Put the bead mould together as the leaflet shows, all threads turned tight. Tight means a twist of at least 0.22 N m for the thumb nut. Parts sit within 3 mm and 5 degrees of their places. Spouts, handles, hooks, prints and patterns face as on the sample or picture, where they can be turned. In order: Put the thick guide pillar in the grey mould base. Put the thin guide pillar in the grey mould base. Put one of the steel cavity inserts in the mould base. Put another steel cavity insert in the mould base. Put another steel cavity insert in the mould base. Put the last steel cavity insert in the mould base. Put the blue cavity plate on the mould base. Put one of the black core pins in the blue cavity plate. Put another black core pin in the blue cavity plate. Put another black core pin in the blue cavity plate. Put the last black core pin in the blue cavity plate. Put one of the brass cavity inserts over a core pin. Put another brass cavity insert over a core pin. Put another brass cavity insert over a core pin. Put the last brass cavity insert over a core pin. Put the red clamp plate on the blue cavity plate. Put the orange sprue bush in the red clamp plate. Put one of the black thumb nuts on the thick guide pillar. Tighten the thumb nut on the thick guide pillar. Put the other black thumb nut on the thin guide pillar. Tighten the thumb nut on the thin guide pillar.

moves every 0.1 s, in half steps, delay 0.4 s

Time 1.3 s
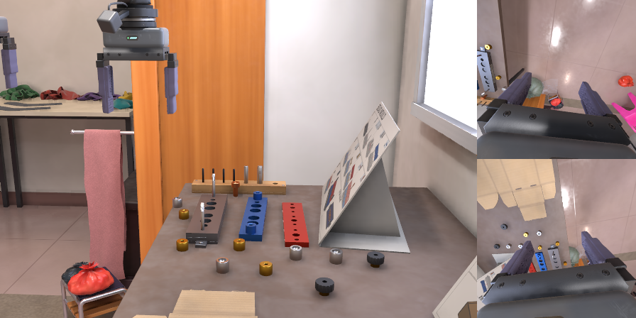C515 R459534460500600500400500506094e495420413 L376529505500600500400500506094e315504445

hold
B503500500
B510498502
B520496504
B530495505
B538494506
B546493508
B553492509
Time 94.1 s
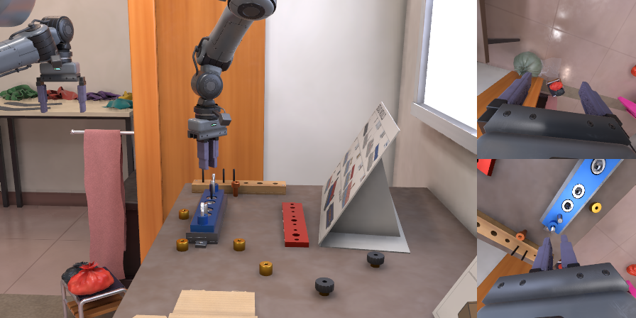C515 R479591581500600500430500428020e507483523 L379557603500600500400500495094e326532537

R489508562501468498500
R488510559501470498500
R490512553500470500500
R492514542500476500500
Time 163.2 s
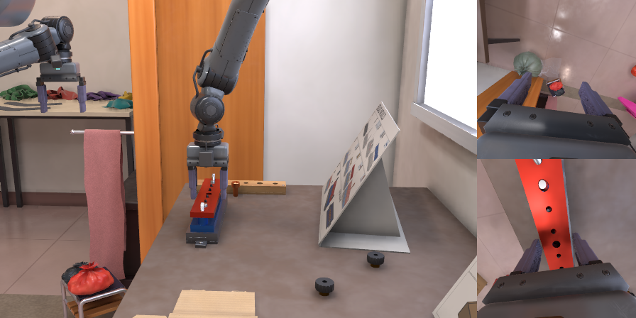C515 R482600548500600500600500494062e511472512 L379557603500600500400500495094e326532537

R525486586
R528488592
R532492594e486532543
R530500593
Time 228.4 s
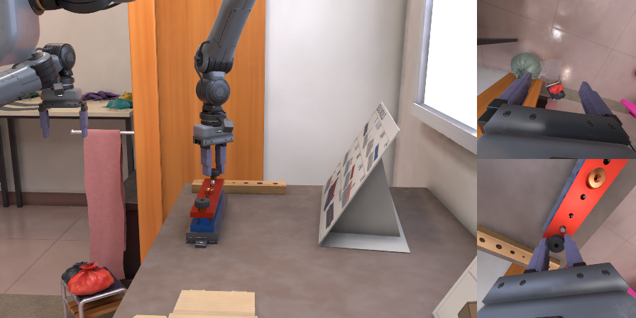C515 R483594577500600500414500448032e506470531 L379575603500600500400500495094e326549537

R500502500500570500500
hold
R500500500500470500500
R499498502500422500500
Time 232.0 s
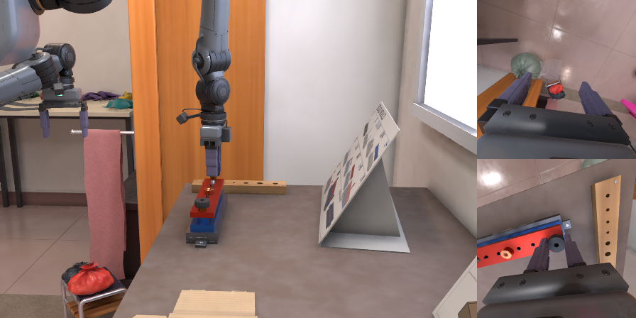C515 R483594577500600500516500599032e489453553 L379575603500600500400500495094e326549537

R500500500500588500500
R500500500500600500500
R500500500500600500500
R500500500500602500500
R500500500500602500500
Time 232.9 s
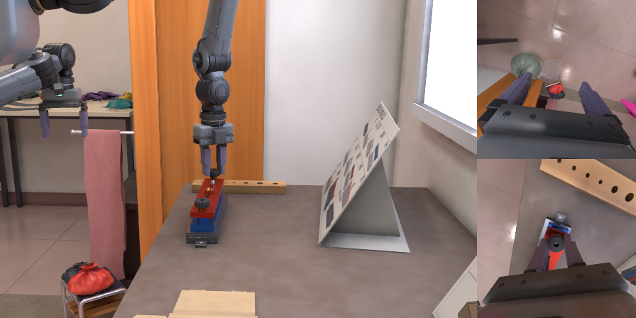C515 R483594577500600500592500539032e498458544 L379575603500600500400500495094e326549537

R500500500500602500500
R500500500500604500500
R500500500500604500500
R500500500500602500500
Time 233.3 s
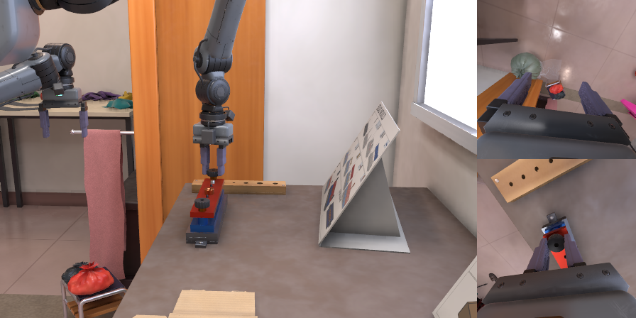C515 R483594577500600500593500462032e503464538 L379575603500600500400500495094e326549537

R500500500499602502500
R500500500499602502500e500502500
R500500500500602500500
R500500500500602500500e499498502
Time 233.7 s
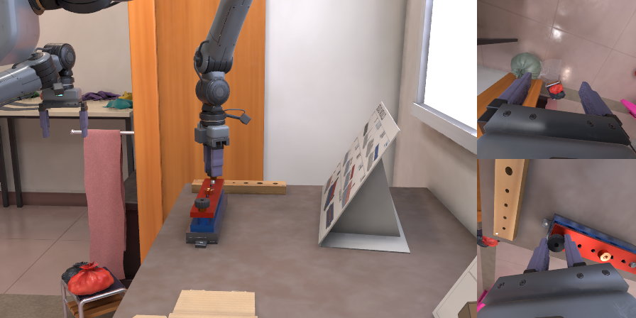C515 R483594577500600500538500408032e506469533 L379575603500600500400500495094e326549537

R500500500500602500500
R500500500500602500500e499500502
R501500498499602502500
R501500498499602502500e499502502
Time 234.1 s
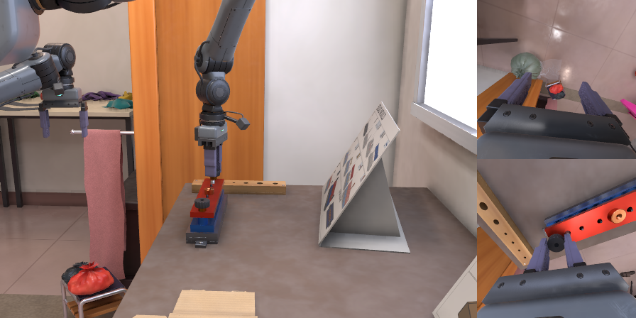C515 R483594577500600500462500408032e506470531 L379575603500600500400500495094e326549537

R501500498499602502500e498494503
R500500500499602502500
R500500500499604502500
R500500500499598502510
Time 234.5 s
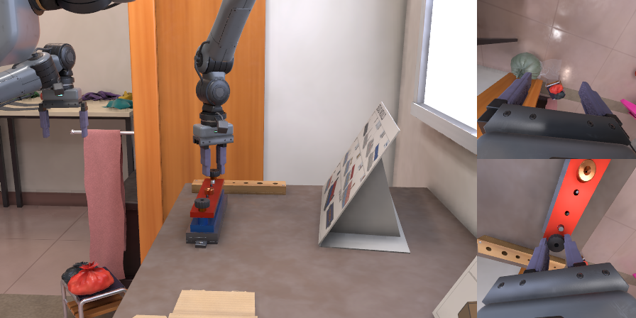C515 R483595577500600501404500470032e506470531 L379575603500600500400500495094e326549537

R500500500499566502509
R500500500499526502500
R498500499499470502500e492482516
R500500500499420502500
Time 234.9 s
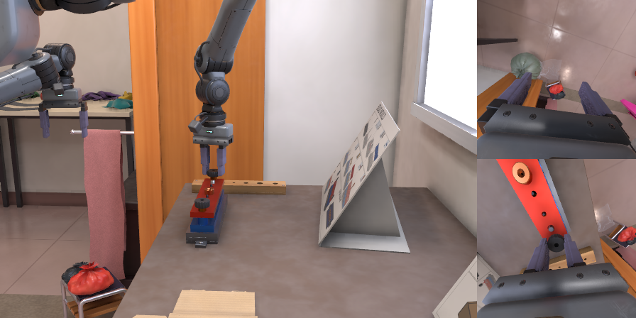C515 R483595577500600501407500538032e507471531 L379575603500600500400500495094e326549537

R500500500502400501500
R500500500502398501500e489478517
R500500500500398500500
R499500502500398500500
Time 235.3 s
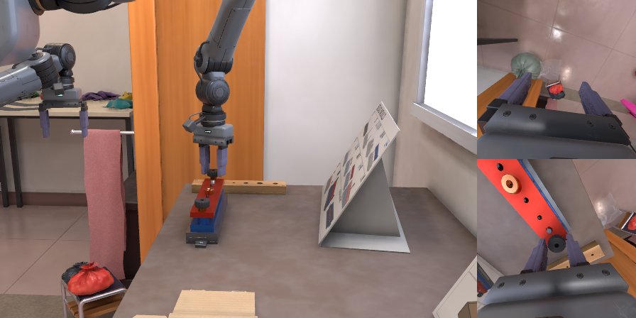C515 R483595577500600500408500538041e506471531 L379575603500600500400500495094e326549537

R500500500500398500500
R501500498500398500500
R500500500500398500500
R499500502502398501500
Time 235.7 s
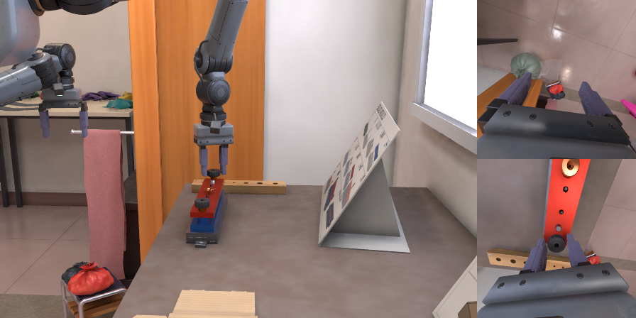C515 R483595577499600500408500462041e504466536 L379575603500600500400500495094e326549537

R500500500502398501500
R501498498501398498500
R500500500501398498500
R499500502500398500500
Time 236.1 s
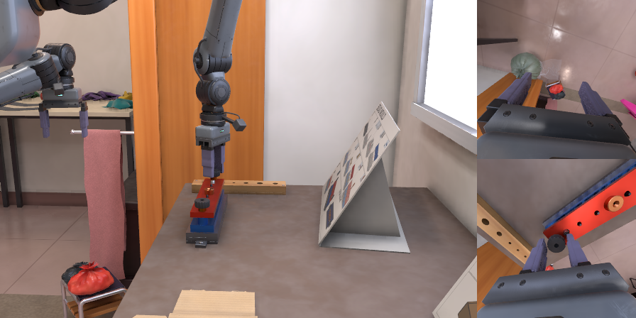C515 R483595577499600500462500408041e500461542 L379575603500600500400500495094e326549537

R500500500500398500500e468480534
R501500498500398500500
R500500500500398500500e488492511
R500500500502398501500e501502498
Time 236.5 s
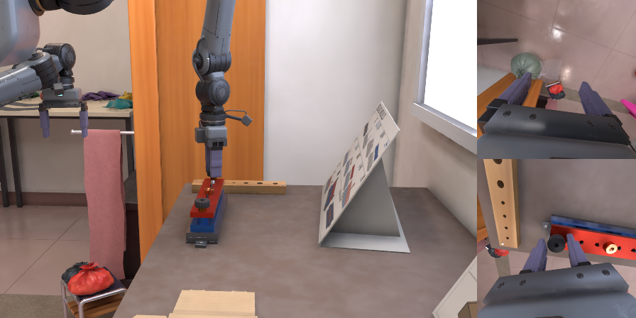C515 R483595577500600500547500412041e493455549 L379575603500600500400500495094e326549537

R501500498502400501500e502498497
R500500500500400500500e499500502
R499500502500398500500e499500502
R500500500500398500500e505502496
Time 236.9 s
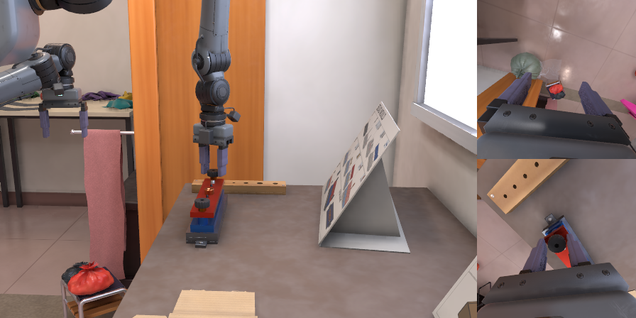C515 R483595577500600500592500462041e490453553 L379575603500600500400500495094e326549537

R501500498501398498500e500500500
R500500500500398500500e496496502
R499500502500398500500e502500497
R500500500502404501460e500498500
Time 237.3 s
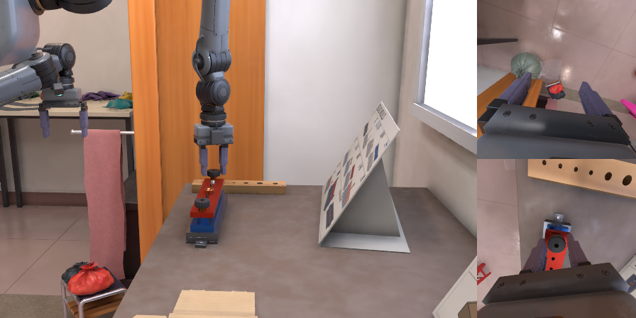C515 R483595577499600500593501538041e490453553 L379575603500600500400500495094e326549537

R501500498500432500500e499500502
R500500500500466500500
R500500500500488500500
hold
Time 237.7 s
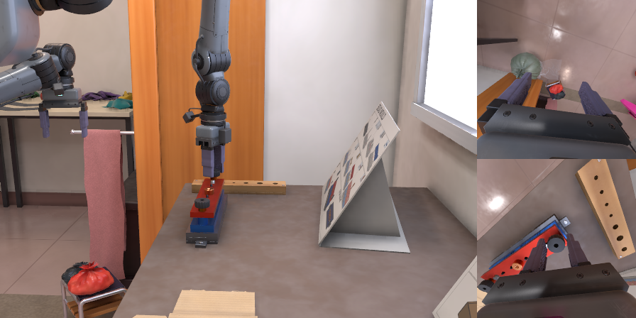C515 R483595577499600500532500595041e490453553 L379575603500600500400500495094e326549537

R500500500
hold
hold
hold
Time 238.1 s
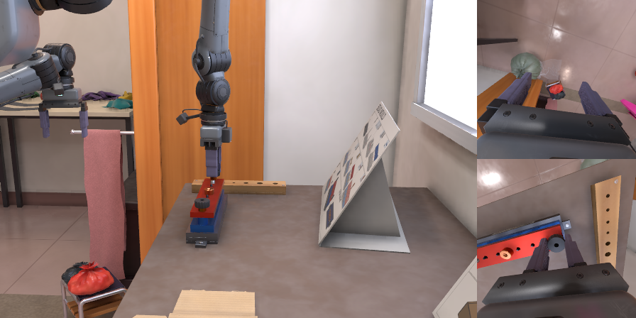C515 R483595577500600500516500599033e489453553 L379575603500600500400500495094e326549537

R500500500500544500500
R500500500500588500500
R500500500500600500500
R500500500500602500500
R500500500499602502500
R500500500499602502500
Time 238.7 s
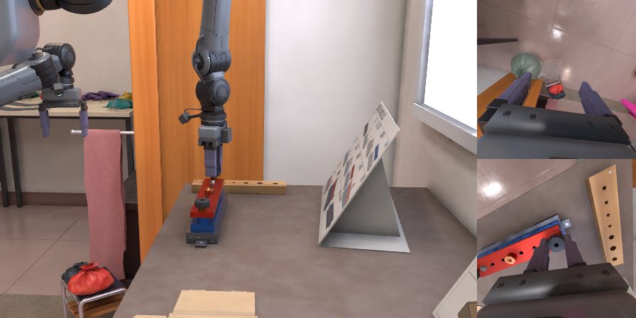C515 R483595577500600500539500592032e491454552 L379575603500600500400500495094e326549537

R500500500500602500500
R500500500500602500500
R500500500499602502500
R500500500499602502500
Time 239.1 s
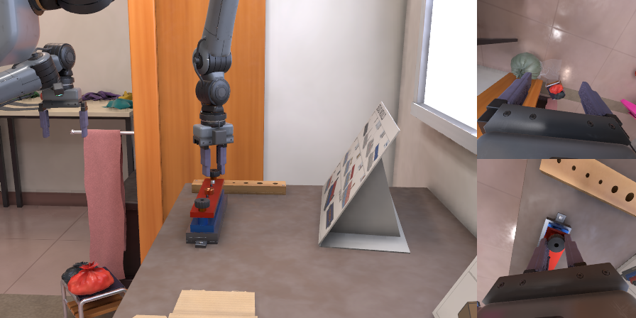C515 R483595577500600500592500538032e498458544 L379575603500600500400500495094e326549537

R500500500500602500500
R500500500500602500500
R500500500500602500500
R500500500500602500500
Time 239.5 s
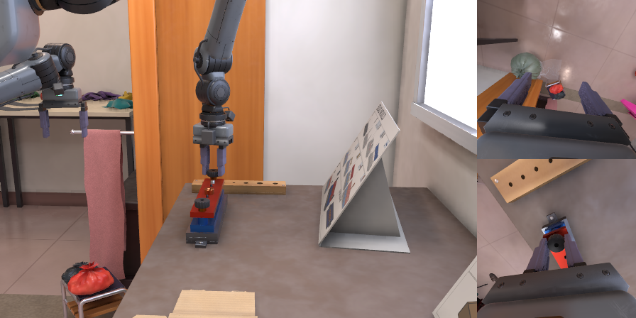C515 R483595577500600500592500462032e503464538 L379575603500600500400500495094e326549537

R500500500500602500500
R500500500499602502500e501500498
R500500500499602502500
R500500500500604500500e499498502
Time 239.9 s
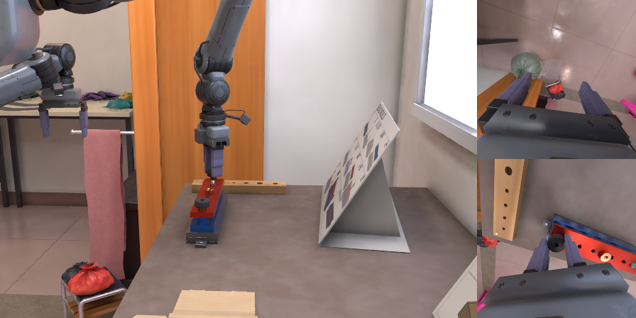C515 R483595577500600500538500408032e505469533 L379575603500600500400500495094e326549537

R500500500500604500500
R500500500500602500500e499500502
R500500500500602500500
R500500500499602502500e498498503
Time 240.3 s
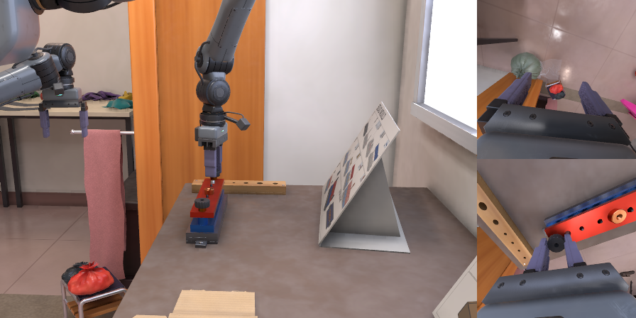C515 R483595577499600500462500408032e506470532 L379575603500600500400500495094e326549537

R500500500499602502500e498496503
R500500500499602502500
R500500500499602502500e500500500
R500500500499596502510
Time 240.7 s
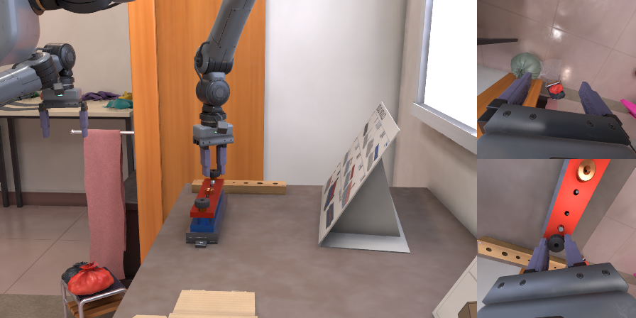C515 R483595577500600501407500462032e506471531 L379575603500600500400500495094e326549537

R500500500499566502509
hold
R500500500500470500500
R500500500500422500500
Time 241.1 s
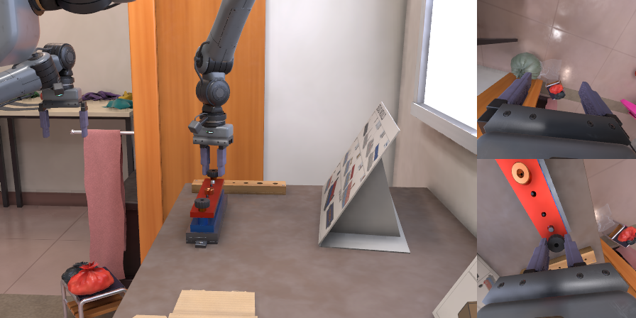C515 R483595577500600500407500538032e506470532 L379575603500600500400500495094e326549537

R500500500500400500500
R500500500500398500500
R500500500500398500500e486474522
R500500500500398500500
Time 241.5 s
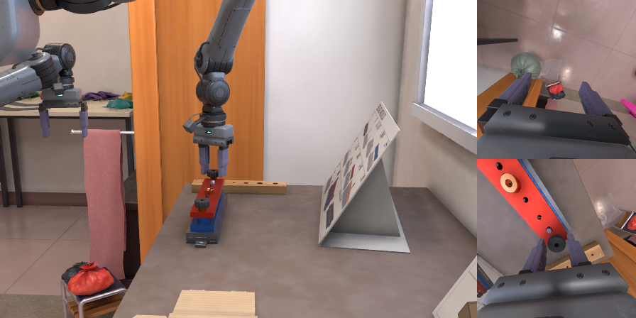C515 R483595577500600500405500530041e506470533 L379575603500600500400500495094e326549537

R500498500500398500500
R500500500500398500500
R500500500500398500500e479472529
R500500500500398500500
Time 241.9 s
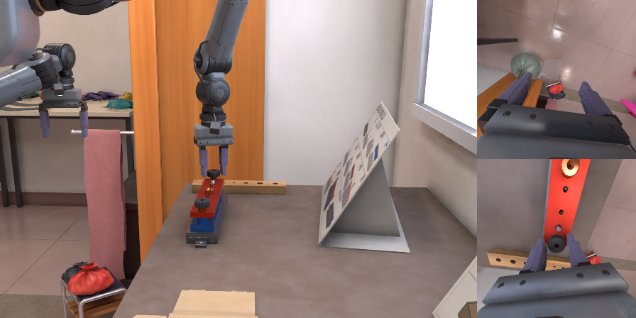C515 R483595577500600500412500453041e503465537 L379575603500600500400500495094e326550537

R500500500502398501500
R500500500502398501500
R500500500500398500500e471478534
R500500500500398500500
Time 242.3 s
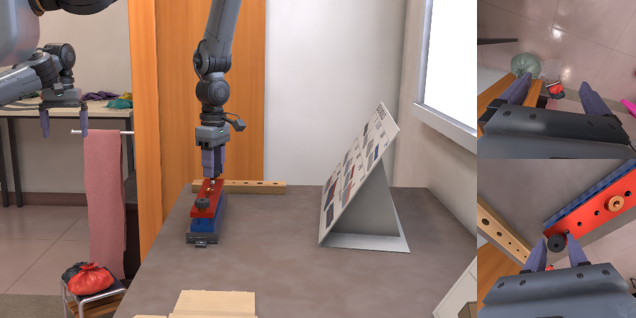C515 R483595577500600500471500404041e498459544 L379575603500600500400500495094e326549537

R500500500500398500500e465480535
R501500498501400498500e481490519
R500500500500398500500e494496506
R500500500500398500500e499498502
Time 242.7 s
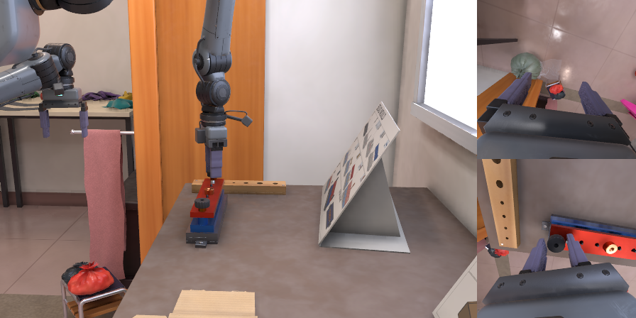C515 R483595577499600500538500408041e494456548 L379575603500600500400500495094e326549537

R500500500502398501500e500498500
R498500499502398501500e501500498
R500500500500398500500e501500498
R500500500500398500500e501500498
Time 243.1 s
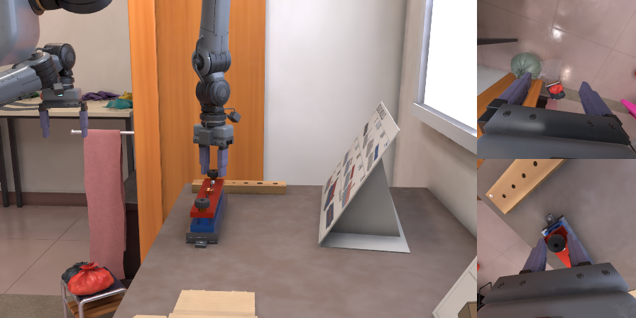C515 R483595577500600500592500461041e490454553 L379575603500600500400500495094e326549537

R500500500500398500500e501500498
R500500500500398500500e501500498
R500500500500398500500e500498500
R500500500502404501460e499500502
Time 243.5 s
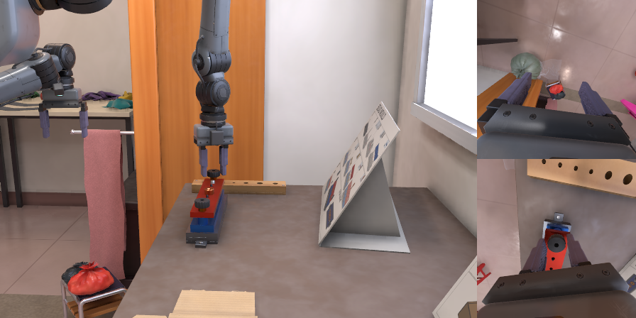C515 R483595577499600500589501547041e490454553 L379575603500600500400500495094e326549537

R500500500502434501500
R500500500500466500500
hold
R500500500500498500500
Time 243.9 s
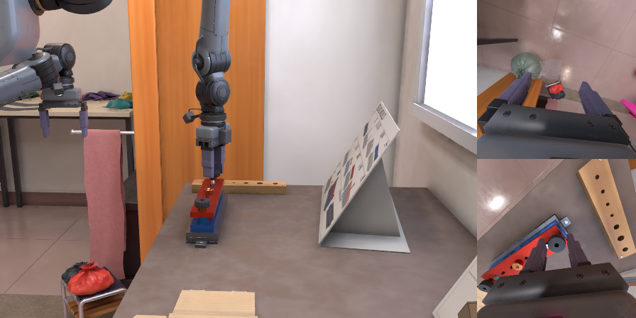C515 R483595577499600500532500595041e490453553 L379575603500600500400500495094e326549537

hold
hold
hold
hold
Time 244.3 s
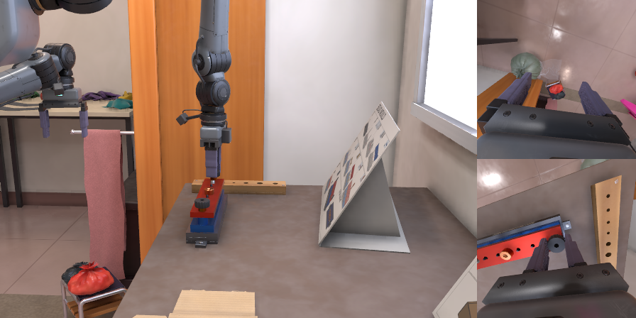C515 R483595577499600500517500599033e489453554 L379575603500600500400500495094e326549537

R500500500500544500500
R500500500500586500500
R500500500500600500500
R500500500500602500500
R500500500500602500500
R500500500500602500500
R500500500499600502500
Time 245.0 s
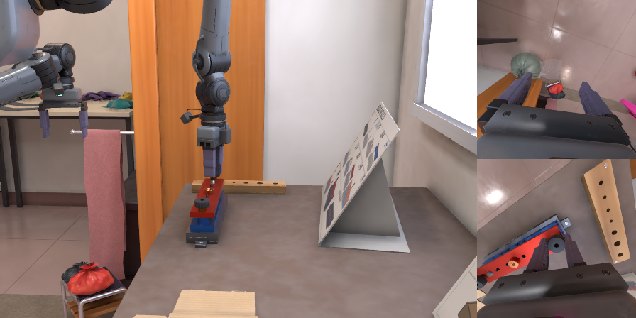C515 R483595577499600500548500588033e492455551 L379575603500600500400500495094e326549537

R500500500499602502500
R500500500499602502500
R500500500499602502500
R500500500499602502500
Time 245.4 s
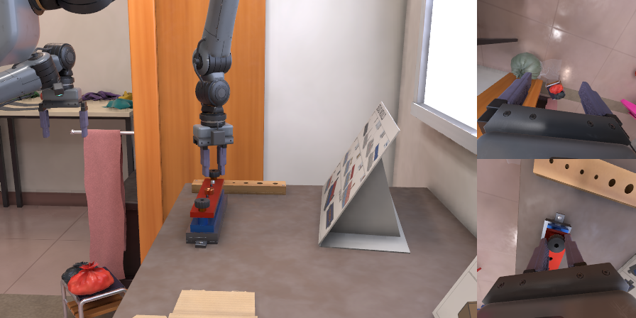C515 R483595577500600500598500519033e500461542 L379575603500600500400500495094e326549537

R500500500500602500500
R500500500500602500500
R500500500500602500500
R500500500500602500500
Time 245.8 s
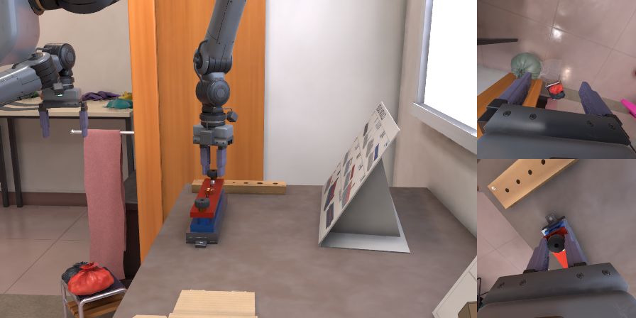C515 R483595577500600500588500453033e503465537 L379575603500600500400500495094e326549537

R500500500500602500500e501500498
R500500500500602500500
R500500500499602502500e500500500
R500500500499602502500
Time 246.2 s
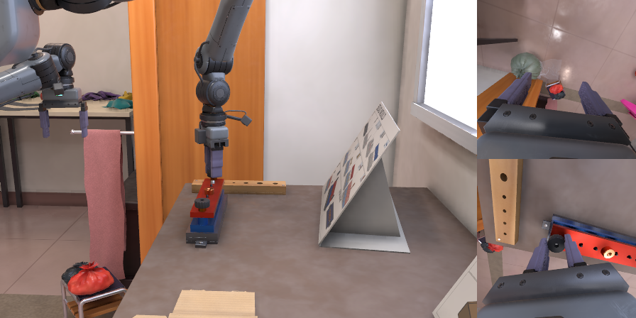C515 R483595577500600500529500404033e506469533 L379575603500600500400500495094e326549537

R500500500500600500500e500502500
R500500500500602500500e497496505
R500500500499602502500
R500500500499602502500e498498503
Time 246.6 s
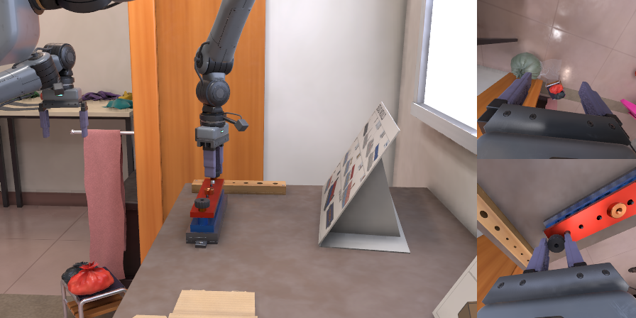C515 R483595577500600500453500412033e506470532 L379575603500600500400500495094e326549537

R500500500499602502500
R500500500499602502500
R500500500499598502510
R500500500499566502508
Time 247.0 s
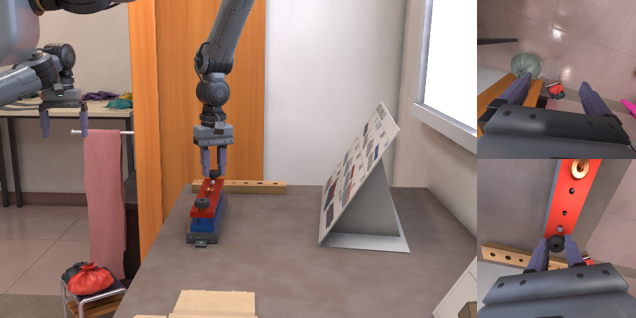C515 R483595577500600501402500480033e506470532 L379575603500600500400500495094e326549537

R500500500500526500500
R500500500500470500500e494484513
R500500500499420502500e486472525
R501498503502400501500
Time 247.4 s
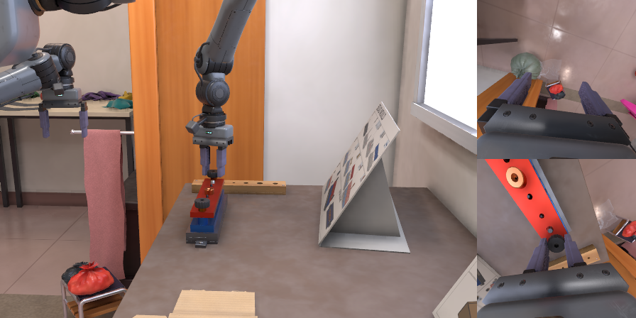C515 R483595577500600500411500545033e507472531 L379575603500600500400500495094e326549537

R500500500500398500500
R499500497500398500500
R500500500500398500500e483472527
R500500500500398500500
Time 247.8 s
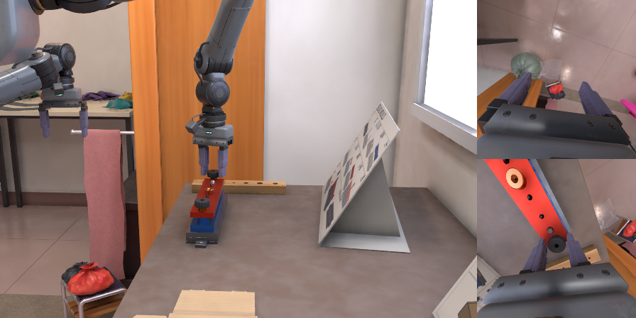C515 R483595577500600500404500528041e505469533 L379575603500600500400500495094e326549537

R500500500500398500500
R500500500500398500500
R502500501502398501500
R500500500502398501500
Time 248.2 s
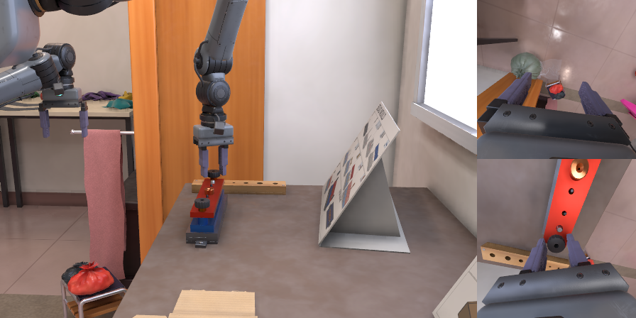C515 R483595577500600500417500444041e501463540 L379575603500600500400500495094e326549537

R500498500501398498500
R500500500501398498500
R500500500500398500500
R500500500500398500500
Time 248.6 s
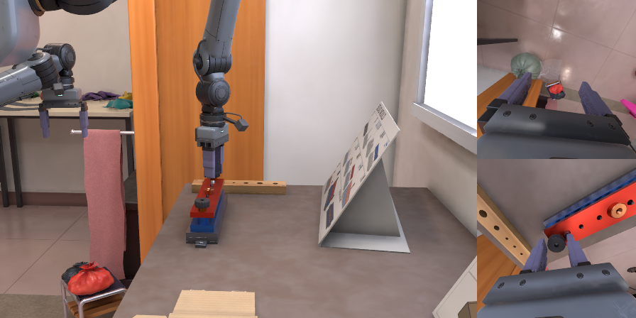C515 R483595577499600500481500402041e497458545 L379575603500600500400500495094e326549537

R500500500500398500500
R498500499500398500500e492496509
R498500499500398500500e499498502
R501500498500398500500e500500500
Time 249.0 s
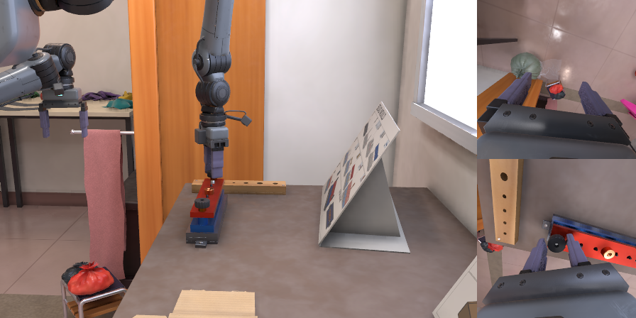C515 R483595577500600500556500417041e491454552 L379575603500600500400500495094e326549537

R502500501502398501500e506502494
R500500500502398501500e501500498
R500500500500398500500e499500502
R500500500500398500500e500500500
